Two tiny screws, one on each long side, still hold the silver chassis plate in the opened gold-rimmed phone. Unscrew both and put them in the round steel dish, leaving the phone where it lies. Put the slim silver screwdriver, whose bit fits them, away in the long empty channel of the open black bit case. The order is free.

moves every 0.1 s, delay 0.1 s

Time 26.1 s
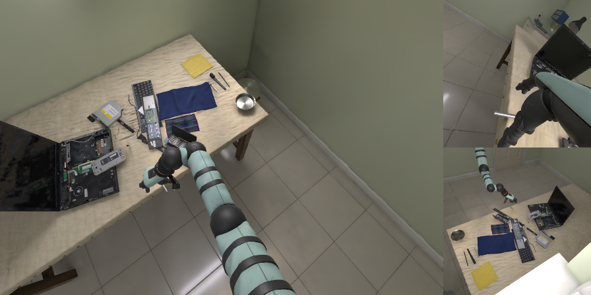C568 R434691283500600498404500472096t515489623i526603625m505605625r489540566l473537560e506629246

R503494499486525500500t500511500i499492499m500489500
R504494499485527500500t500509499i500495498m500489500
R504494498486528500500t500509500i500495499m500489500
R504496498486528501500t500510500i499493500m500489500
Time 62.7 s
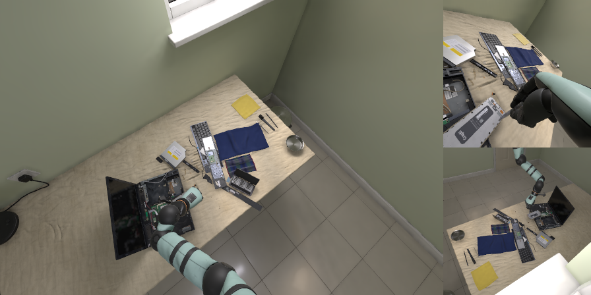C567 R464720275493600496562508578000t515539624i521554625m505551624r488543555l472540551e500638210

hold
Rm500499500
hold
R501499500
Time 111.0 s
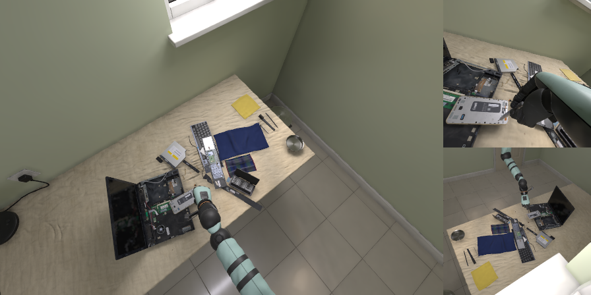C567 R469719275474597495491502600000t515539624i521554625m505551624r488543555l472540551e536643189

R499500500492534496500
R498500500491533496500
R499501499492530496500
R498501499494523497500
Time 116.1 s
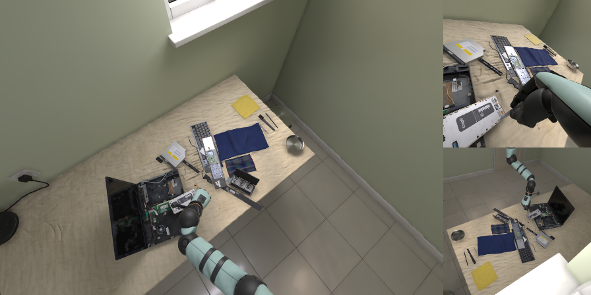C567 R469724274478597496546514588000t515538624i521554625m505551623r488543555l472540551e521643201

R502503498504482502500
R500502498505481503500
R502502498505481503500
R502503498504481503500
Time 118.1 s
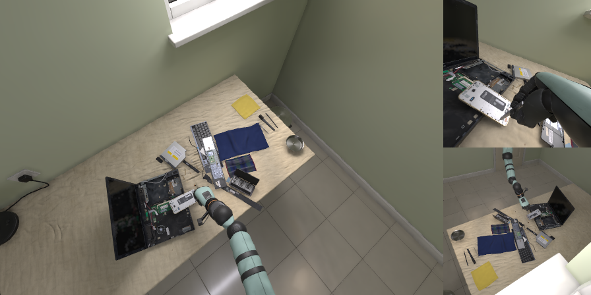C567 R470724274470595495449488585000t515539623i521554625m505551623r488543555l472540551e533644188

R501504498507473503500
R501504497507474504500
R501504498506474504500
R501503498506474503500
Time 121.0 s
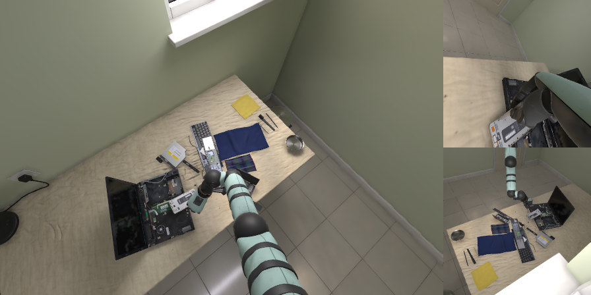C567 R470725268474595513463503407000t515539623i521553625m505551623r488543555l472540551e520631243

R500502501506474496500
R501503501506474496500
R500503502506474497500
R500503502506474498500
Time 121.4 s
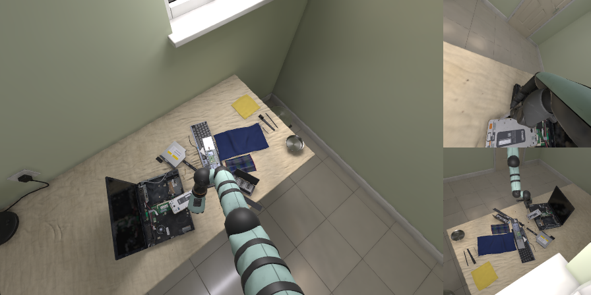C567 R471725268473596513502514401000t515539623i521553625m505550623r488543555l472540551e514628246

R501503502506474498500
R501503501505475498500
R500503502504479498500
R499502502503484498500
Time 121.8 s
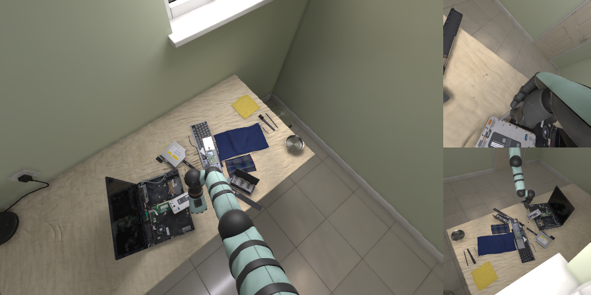C567 R471725269471595510540521411000t515539623i521553625m505550623r488543555l472540551e510628244

R499502500502491499500
hold
hold
R499503499
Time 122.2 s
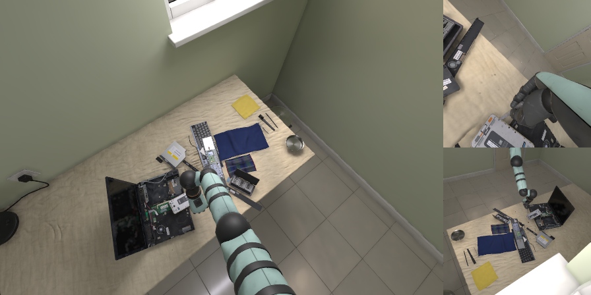C567 R471725270471595508553523419000t515539623i521553625m505550623r488543555l472540551e508629242

hold
hold
hold
R499501499
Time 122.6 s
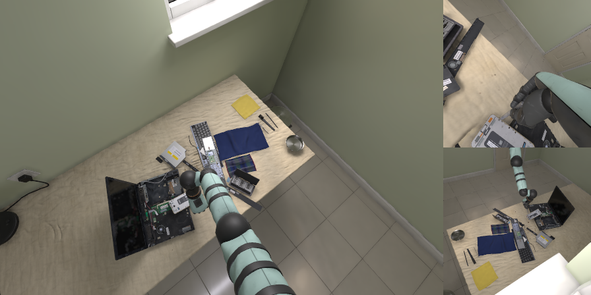C567 R471725270471595509553523419000t515539623i521553625m505550623r488543555l472540551e508629242

R500500499
R500499500
R500499499
R500498500t500511496m500499499
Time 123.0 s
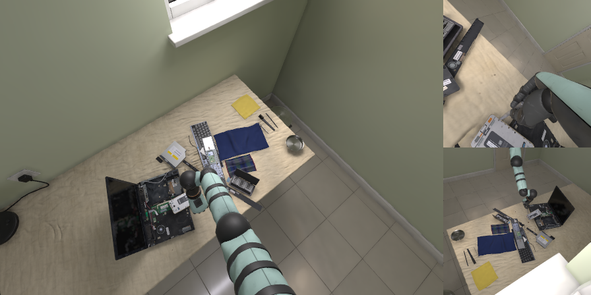C567 R472725270471595509553523419000t515539623i521554625m505551624r488543555l472540551e508629242

R500497500t500509498i499491497m500499500
R500496500
R500496500t500509497
R500497500
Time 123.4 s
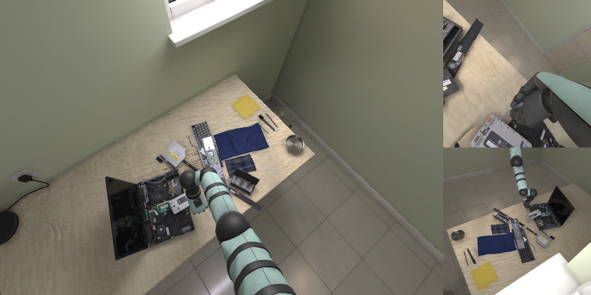C567 R471723270471595509553523419000t514538624i521554626m505551624r488543555l472540551e508628243

R500497500
R500497500
R500496501
R500496500
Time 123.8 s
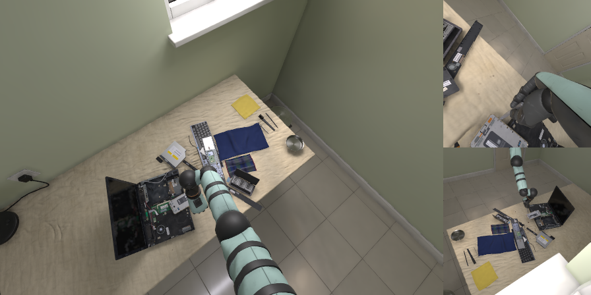C567 R471722270471595509553523419000t514538624i521554626m505551624r488543555l472540551e508628244

R499497500499502500500
R496498502498512501500
R494497504496524501500
R493498503492536502500t501510497i499491496m500498499
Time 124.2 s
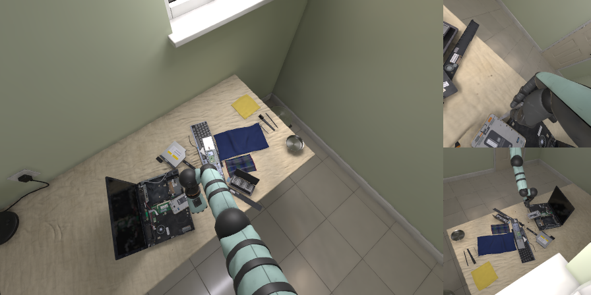C567 R471720270472595510547523414000t514538624i521553626m505551624r488543555l472540551e508627246

R493499502490545504500m500499499
R496500500488549505500t501511496m500498499
R498500500486549506500t502514495i499490495m500497498
R498499502485548506500t502515494i499489495m500496498
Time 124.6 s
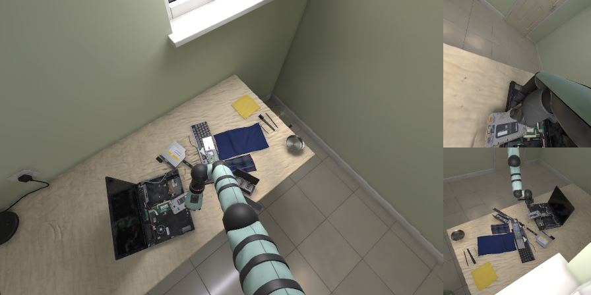C567 R468720271475596513485510402000t514538624i521553625m505551624r488543555l472540551e515626248

R498499504483548505500
R500499505480548505500
R503499506479547506500
R505500506478547505500
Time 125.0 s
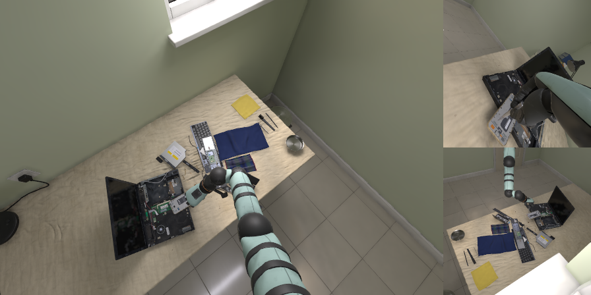C567 R467719273476597505423484438000t515539623i521553625m505551624r488543555l472540551e525632241

R506502505478548504500
R506502503479548503500
R505502500481547501500
R503501499485545498500
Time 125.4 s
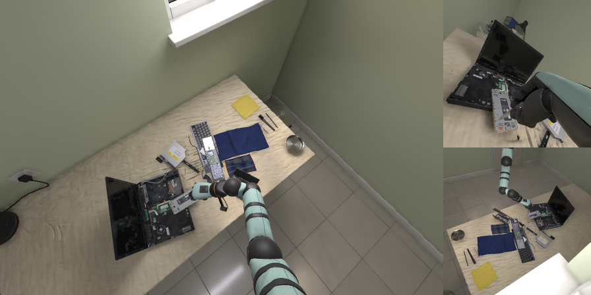C567 R470720274470595492405471512000t515539623i521553625m505551624r488543555l472540551e530640223

R500500497488542496500
R499499497491538495500
R499498499493533494500
R499498499494530495500
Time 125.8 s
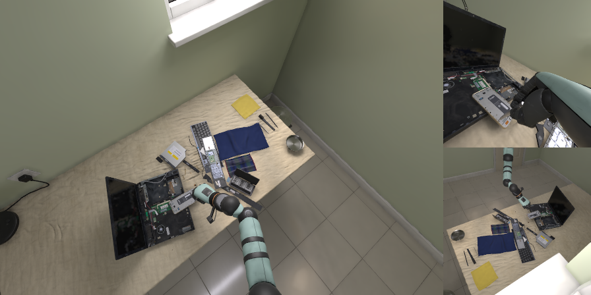C567 R470720274469595492431484571000t515539623i521553625m505551624r488543555l472540551e530644194

R499499499494530495500
R499500499494531495500
R499499500493531496500
R500499500493531496500
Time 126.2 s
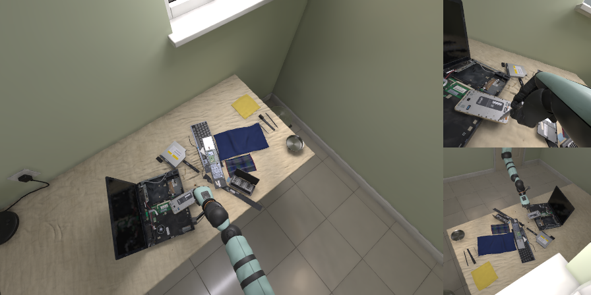C567 R470720274473596495464495593000t515539623i521553625m505551624r488543555l472540551e536643186

R500500500493532495500
R499500499492534496500
R498500499491534496500
R499501499491531496500
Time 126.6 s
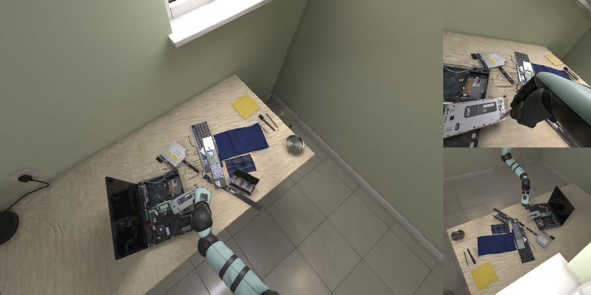C567 R470720275476597496511507599000t515539623i521553625m505551624r488543555l472540551e533644194

R498500499493527497500
R500502499496516497500
R500503499498505498500
Rt501511496i499490496m500497498
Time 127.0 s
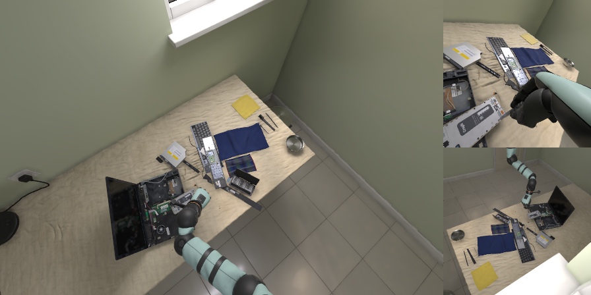C567 R469720275477597496553516583000t515539623i521553625m505551624r488543555l472540551e519643202

R500501499t501508497i499492497m500498499
hold
Rt501509497
hold
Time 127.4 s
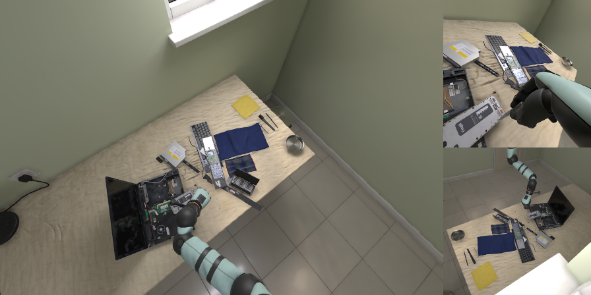C567 R469721274478598496554516583000t515538623i521554625m505551624r488543555l472540551e519643202

hold
hold
hold
R499499501
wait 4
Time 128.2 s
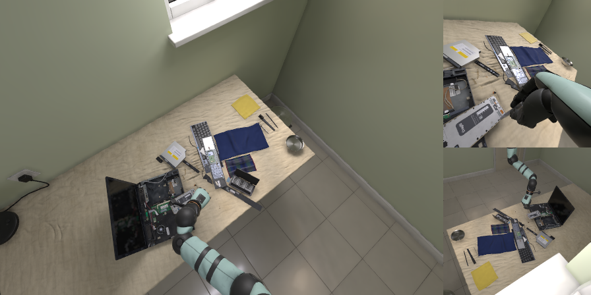C567 R469720274478598495554516583000t515538623i521554625m505551624r488543555l472540551e518643202

hold
R500501500
R500502500
R500502500
R500502500
R500502500
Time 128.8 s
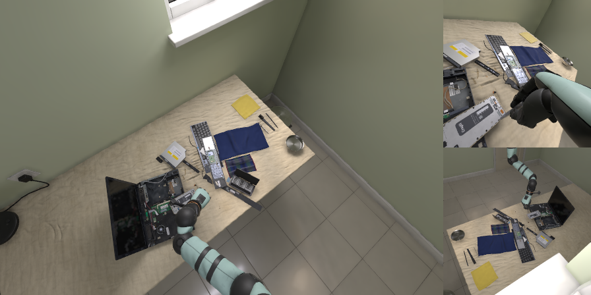C567 R469721274478598495554516583000t515538623i521554625m505551624r488543555l472540551e518643202

R500503500
R500503500
R500503500
R500503500
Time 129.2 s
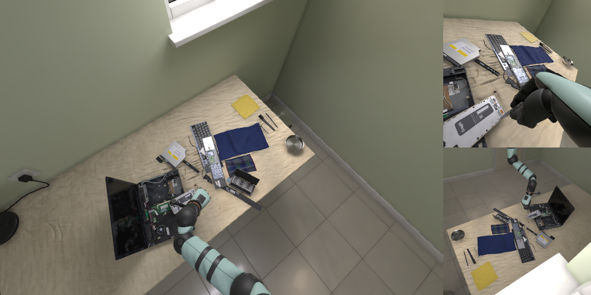C567 R469722274478598495554516583000t515538623i521554625m505551624r488543555l472540551e518643202

R500503500
R500503500
hold
R500501500
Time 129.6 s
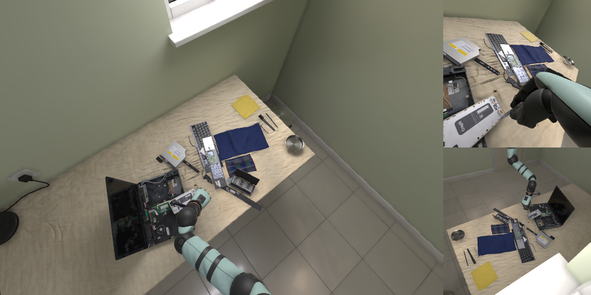C567 R469724274478598496554516583000t515538623i521554625m505551624r488543555l472540551e518643203

hold
hold
hold
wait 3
R499501499
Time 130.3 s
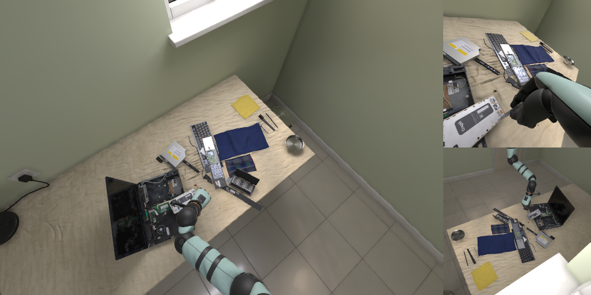C567 R469724274478598495554516583000t515538623i521554625m505551624r488543555l472540551e518643203

R499502499
R499502500
R500503500t501511496i499491496m500498499
R500503499501496501500t502513496i499490496m500497499
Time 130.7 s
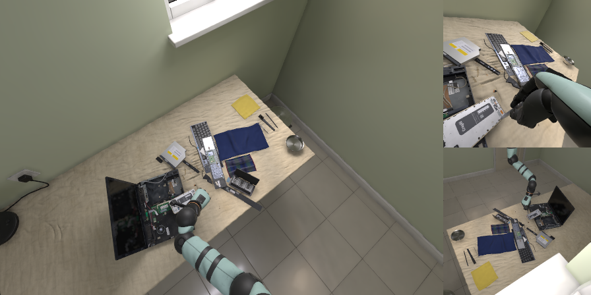C567 R469724275478598496554516583000t515538624i521554625m505551623r488543555l472540551e518643203

R500503498502491501500t502515495i499489496m500496499
R501503498503486501500
R501502499504483502500
R502503498504481503500t501514495i499488495m500497498
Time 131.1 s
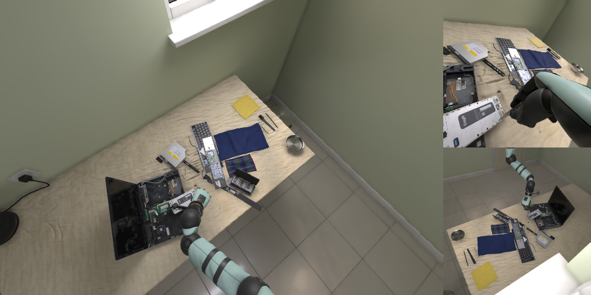C567 R469724275477597496540513591000t516539624i521554625m505550624r488543555l472540551e523644200

R501502498504481503500
R501502498505481503500
R501502498505481503500
R501502498504484502500
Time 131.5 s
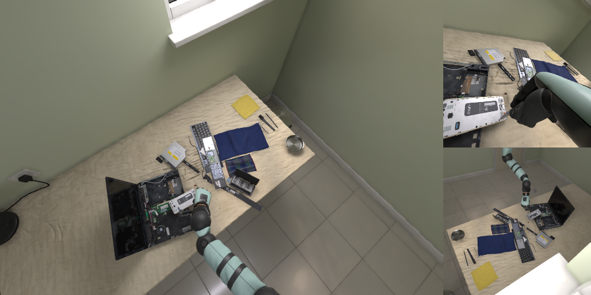C567 R469724274475597496512507599000t516539624i521554625m505550623r488543555l472540551e532644194

R500502498503489502500
R500502499502494501500
hold
R500502499
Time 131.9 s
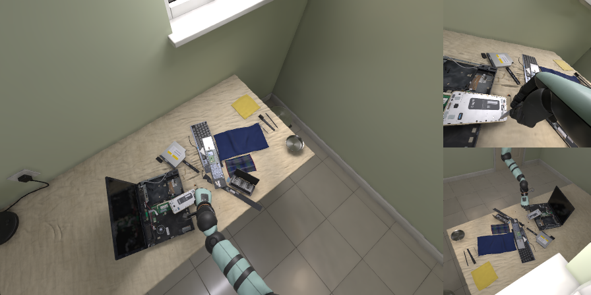C567 R469724274474596496498504600000t516539624i521554625m505550623r488543555l472540551e535644191

hold
Rt499514495
hold
hold
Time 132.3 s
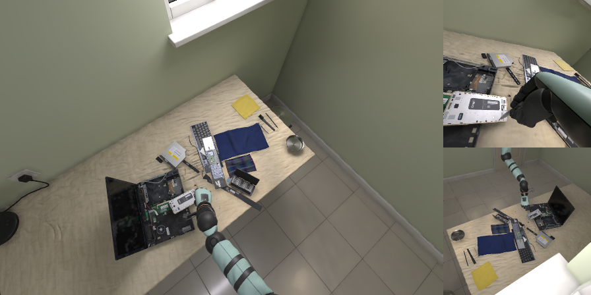C567 R469724274474596496498503600000t516539624i521554625m505550623r488543555l472540551e535644191

R501501499
R501500499
R501499500
R500498500t500512496i499490496m500499500
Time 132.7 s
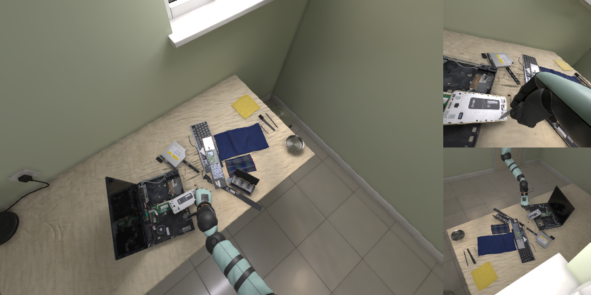C567 R469724274474596496498504600000t515538624i521553625m505551624r488543555l472540551e535644190

R500497500t500509497i499491497
R500497500m500499500
R500496500
R500496500
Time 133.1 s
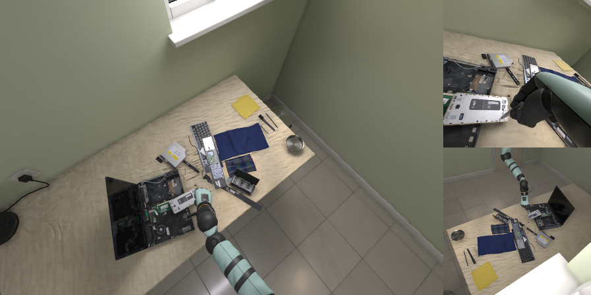C567 R469723274474596496498504600000t514538624i521554626m505551624r488543555l472540551e535644190

R500497500
R500497500
R500497500
R500497500
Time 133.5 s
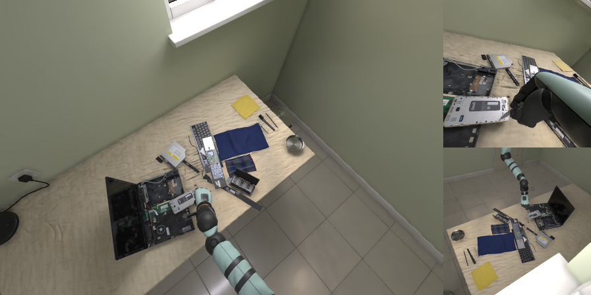C567 R469721274474596496498504600000t514538624i521554626m505551624r488543555l472540551e536644190

R500497500
R500496500499501500500
R500497501497508499500
R499498501496517498500
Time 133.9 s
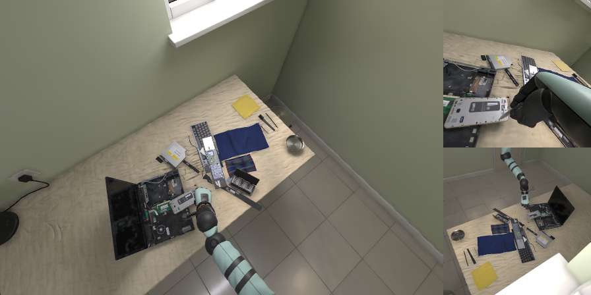C567 R470720274474596495501505600000t514538624i521553626m505551624r488543555l472540551e536644189

R498499501494526497500t501510497i499491496
R498500501492531496500t501513495i499489495m500497498
R497499501493529496500t502515494m500496498
R498500500494523496500i499489495
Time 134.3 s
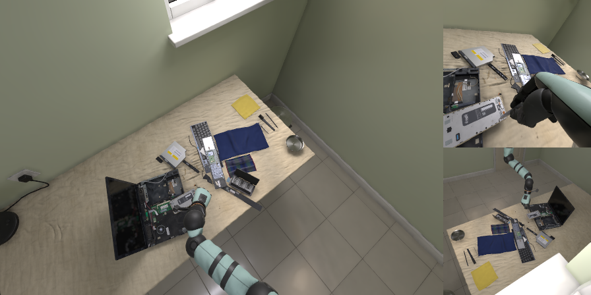C567 R469720275476597496539513591000t514538624i521553625m505551624r488543555l472540551e528644197

R500502499496513497500
R500503500
Rt501512496i499490496m500497499
Rt501509497i499492496m500499499
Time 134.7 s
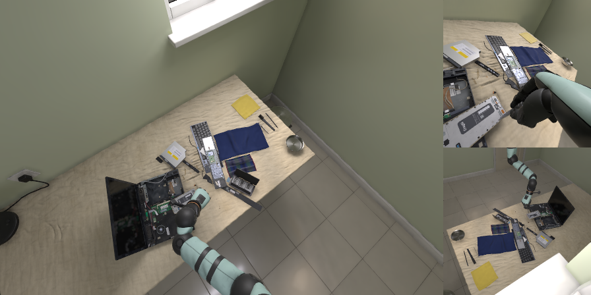C567 R469720274478598495554516583000t515538623i521553625m505551624r488543555l472540551e519643202

hold
hold
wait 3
R501500499
hold
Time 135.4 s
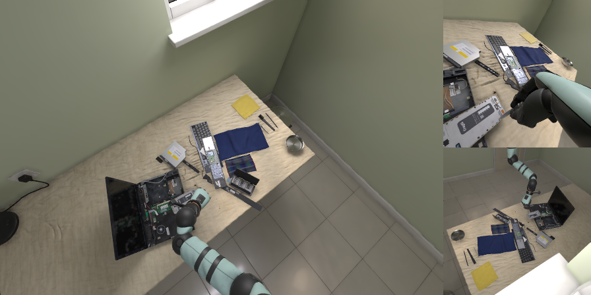C567 R469720274479598495554516583000t515538624i521554625m505551624r488543555l472540551e518643202

R501500499
hold
R501500500
hold
hold
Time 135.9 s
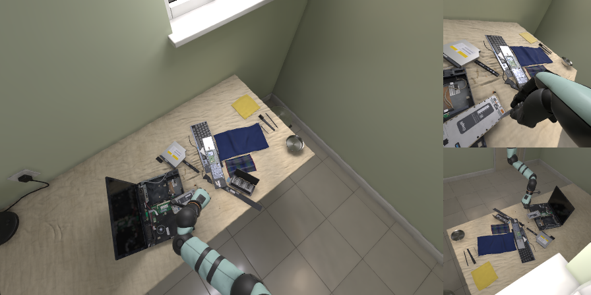C567 R469720274478598495554516583000t515538624i521554625m505551624r488543555l472540551e519643202

hold
R500500499
hold
hold
R501500500
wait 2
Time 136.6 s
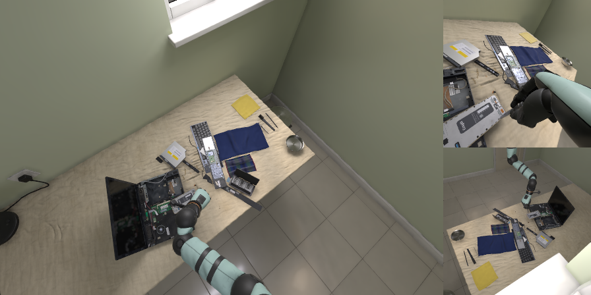C567 R470720274478598495554516583000t515538624i521554625m505551624r488543555l472540551e519643202

hold
R500501500
hold
R500502500
R500502500
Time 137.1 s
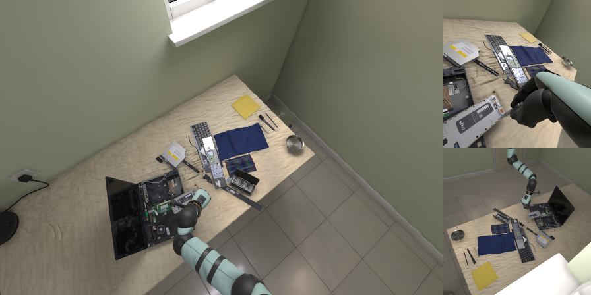C567 R470721274478598495554516583000t515538624i521554625m505551624r488543555l472540551e519643202

R500502500
R500503500
R500503500
R500503500
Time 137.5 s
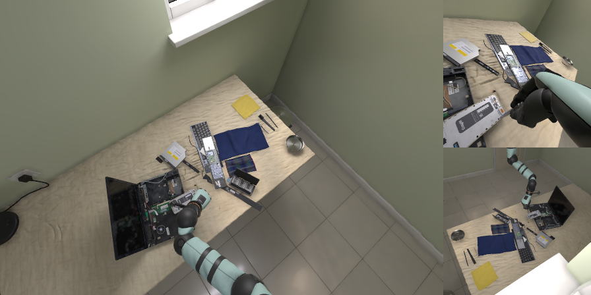C567 R470722274479598495554516583000t515538624i521554625m505551624r488543555l472540551e519643202

R500503500
R500503500
R500503500
R500502500
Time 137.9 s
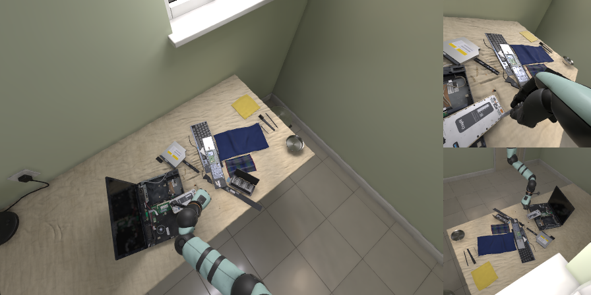C567 R470723274479598495554516583000t515538624i521554625m505551624r488543555l472540551e519643202

hold
hold
hold
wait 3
R500501500
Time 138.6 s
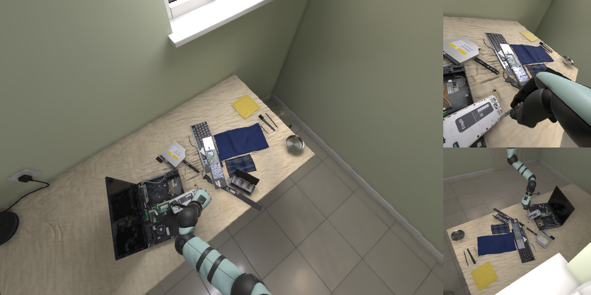C567 R470724274478598495554516583000t515538624i521554625m505551624r488543555l472540551e519643202

R500502500
hold
R499502500
R499503499t502509497i499492497
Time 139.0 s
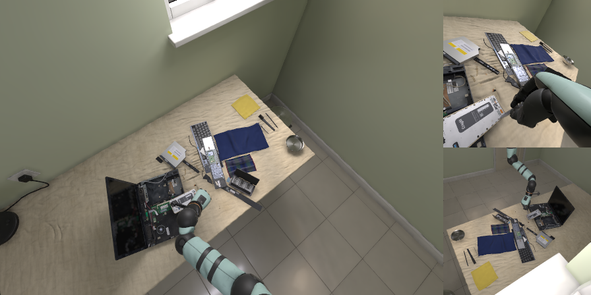C567 R470724274478598495554516583000t515538624i521554625m505551624r488543555l472540551e519643202

Rt502510496i499491497m500498499
R500503498t502512496m500497499
Rt502514495i499489496
R501503498501496501500t502515495m500496499
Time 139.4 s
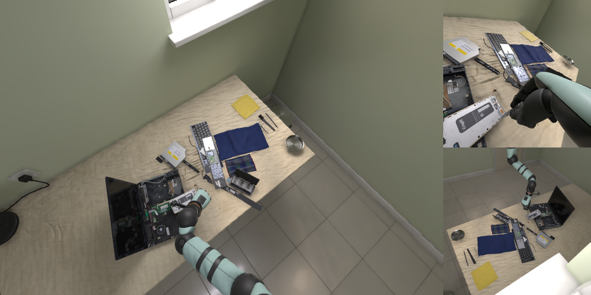C567 R470724274478598496554516583000t515538623i521553625m505551623r488543555l472540551e519643202

R501503498502491501500
R502504498503486502500
R501503499504483503500
R503504498504481502500
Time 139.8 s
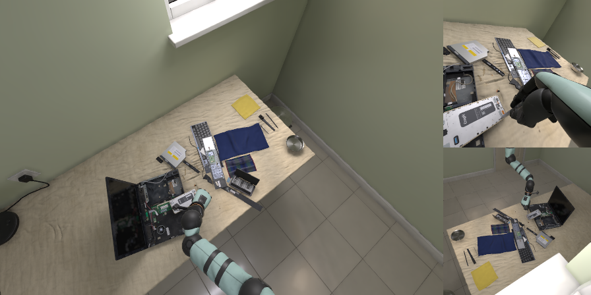C567 R470724274477597496540513591000t515538624i521553625m505551624r488543555l472540551e524644199

R501503498504481503500
R501503498504481503500
R502504497505481502500
R501503498504484502500
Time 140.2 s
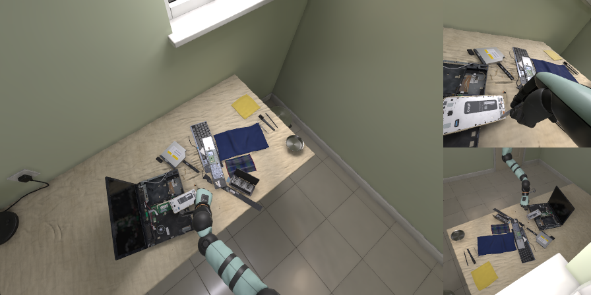C567 R470724274475597495512508599000t515539624i521554625m505551624r488543555l472540551e533644193

R500503498503489502500
R500503498502494501500
R500503498
hold
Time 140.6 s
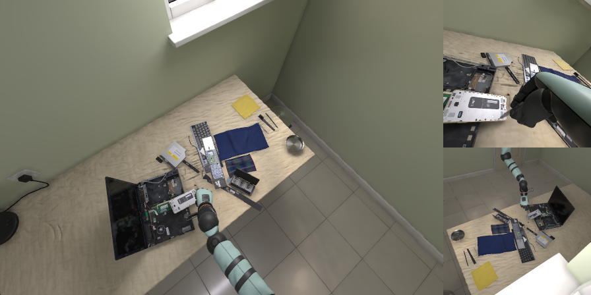C567 R470724274474596496498504600000t515539624i521554625m505551624r488543555l472540551e536644190

hold
hold
R500503499501493501500
R500503499503487501500
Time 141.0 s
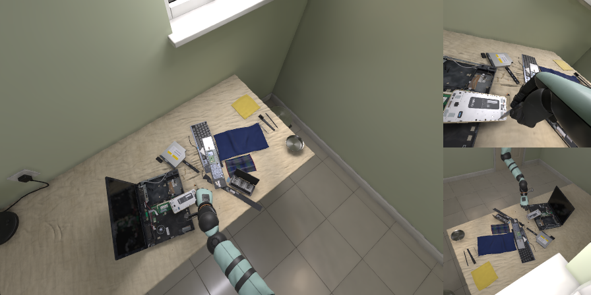C567 R470724274473596496497503600000t515539624i521554625m505551624r488543555l472540551e536644190

R501504499505481502500
R500503499506476503500t501515494
R501504498506474504500
R500504498506473504500
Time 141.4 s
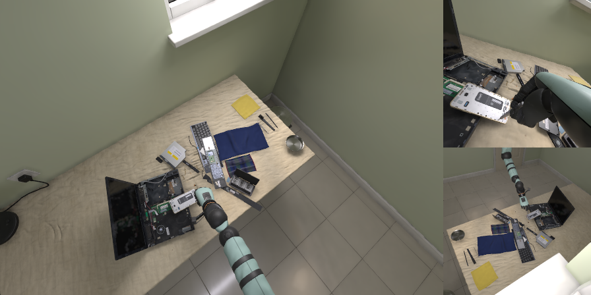C567 R470724274472596495466495594000t515539623i521554625m505551624r488543555l472540551e535643187

R500503499507474504500
R500503498507474504500
R501504498506473503500
R501504498506473503500
